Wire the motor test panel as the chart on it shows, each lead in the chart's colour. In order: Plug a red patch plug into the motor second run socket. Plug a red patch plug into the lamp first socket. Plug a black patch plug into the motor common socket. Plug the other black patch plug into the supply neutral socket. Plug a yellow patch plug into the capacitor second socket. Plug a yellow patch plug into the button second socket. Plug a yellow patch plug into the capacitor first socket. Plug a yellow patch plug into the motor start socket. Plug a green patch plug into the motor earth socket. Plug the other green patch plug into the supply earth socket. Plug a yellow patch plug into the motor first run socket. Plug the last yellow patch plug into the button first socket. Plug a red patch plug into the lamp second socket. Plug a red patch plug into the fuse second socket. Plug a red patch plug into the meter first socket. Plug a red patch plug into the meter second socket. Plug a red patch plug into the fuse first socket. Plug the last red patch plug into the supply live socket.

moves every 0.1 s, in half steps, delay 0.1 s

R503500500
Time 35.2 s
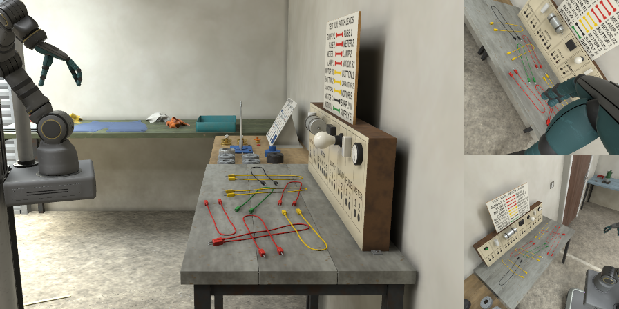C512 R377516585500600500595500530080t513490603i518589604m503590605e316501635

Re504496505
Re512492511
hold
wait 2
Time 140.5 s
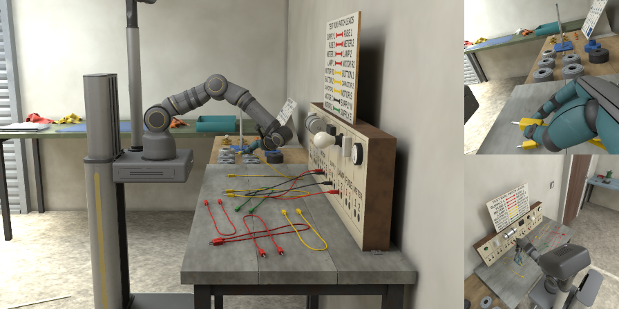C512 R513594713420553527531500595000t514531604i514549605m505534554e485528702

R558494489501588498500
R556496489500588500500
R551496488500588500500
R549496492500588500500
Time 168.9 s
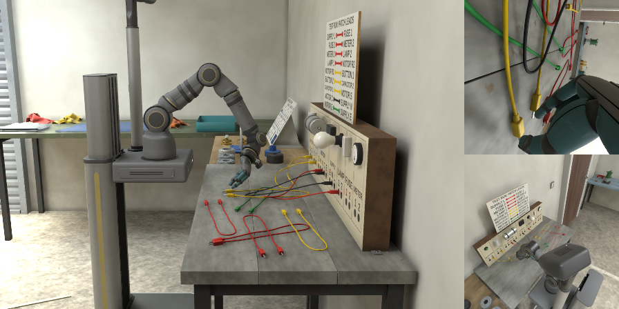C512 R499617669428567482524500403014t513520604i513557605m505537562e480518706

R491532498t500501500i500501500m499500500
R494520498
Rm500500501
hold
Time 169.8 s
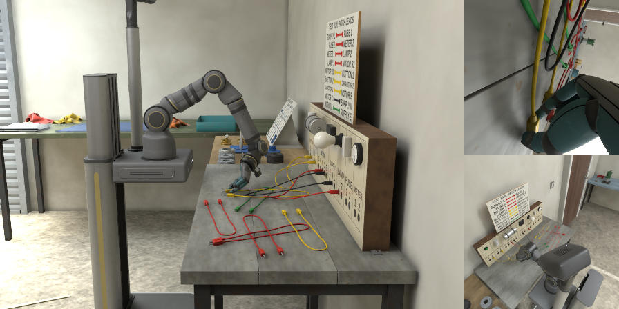C512 R498621669425563481524500403007t512525604i513554605m505537562e483523706

Rt500504500i500495500
Rt500504500i500494500
Rt500504500i501494500
Rt501500500i500496499
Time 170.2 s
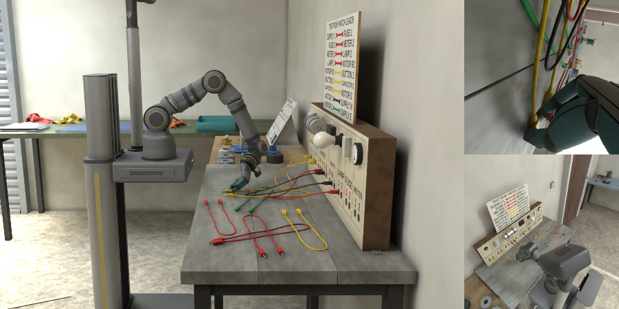C512 R498621669425563481524500403003t512528605i513551606m505537562e483523706

Rt501512496i502486495m500500499
Rt503523490i505477489m500500497
Rt502520492i503481491
Rt502514495i503486494m500500497
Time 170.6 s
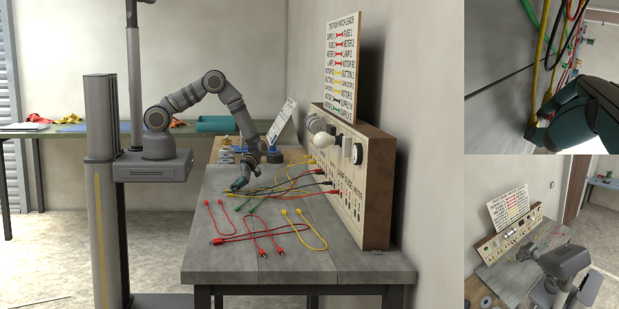C512 R497621669425563481524499403000t513530604i514548606m505537560e483523706

Rt502515494i502484493m500500497
Rt503518492i500481491
R501502498502500501500t504521491i502478490m500500497
Rt505524489i504476488
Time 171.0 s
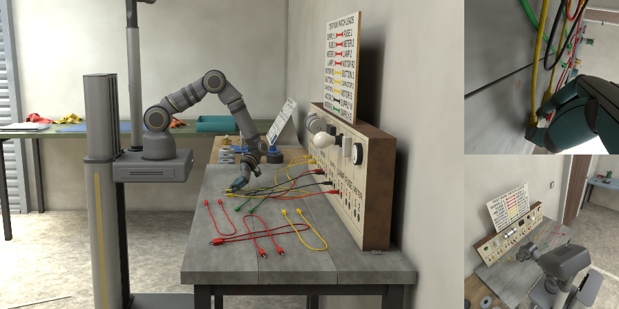C512 R497620669425563481524499403000t512530604i515548606m505537557e483523706

Rt506526487i504473485m500500498
R500502500t506529485i505471483m500500498
R500500500t505523489i504477488m500500498
Rt504516494i503484493m500500498
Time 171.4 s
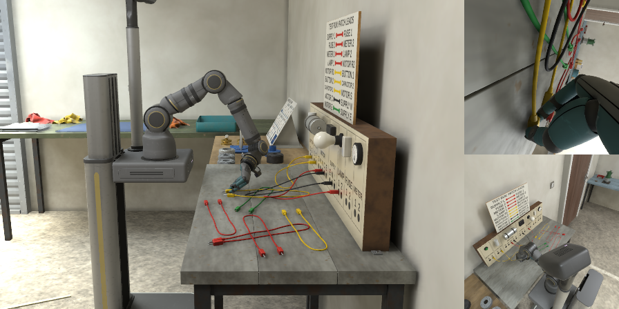C512 R498621669425563481524500403000t512530604i514548605m505537554e483523706

Rm499497499
Rm499497500
Rt503516494
hold
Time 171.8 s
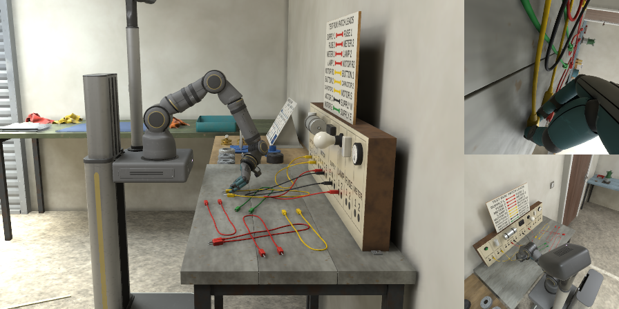C512 R498621669425563481524500403000t513530604i514549605m505534554e483523706

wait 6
R508478506
R518456513500494500500
R538434533500474500500
R554428551500450500500
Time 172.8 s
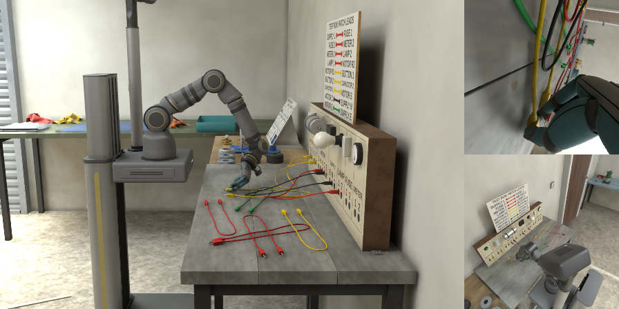C512 R499618670425563480525500403000t513530604i514549605m504534554e481520706

R566434565500430500500
R568444569500418500500
R565456566500412500500
R562464564500410500500
